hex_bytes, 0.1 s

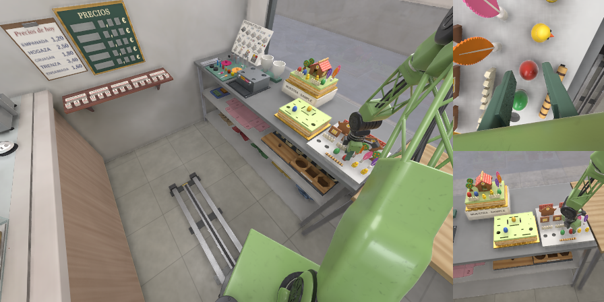R 653 732 537, 19 98 -9, -41 0 -91, 39. Camera 760, 0 79 62, 100 0 0

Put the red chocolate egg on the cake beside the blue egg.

7EF7FF84B8008008009ED
